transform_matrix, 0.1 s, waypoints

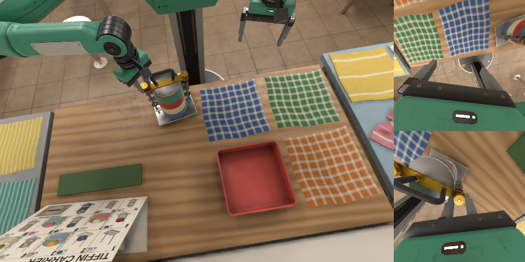R 404 -198 231, 0 0 -100, 73 -68 0, 26. L 376 207 331, 0 -1 -100, -36 -93 1, 110. Base. Camera 816 -29 763, -36 -1 -93, 14 99 -6
right matrix: 0.684 0.730 0.000 0.404 0.730 -0.684 0.005 -0.198 0.003 -0.003 -1.000 0.231; gripper: 0.026
left matrix: 0.935 -0.356 -0.003 0.376 -0.356 -0.935 -0.008 0.207 0.000 0.008 -1.000 0.331; gripper: 0.110
base: 0.000 0.000 0.000

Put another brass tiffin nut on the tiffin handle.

right matrix: 0.677 0.736 -0.002 0.403 0.736 -0.677 0.000 -0.198 -0.002 -0.002 -1.000 0.231; gripper: 0.041
left matrix: 0.936 -0.352 -0.004 0.375 -0.352 -0.936 -0.007 0.208 -0.001 0.008 -1.000 0.331
base: 0.000 -0.001 0.000
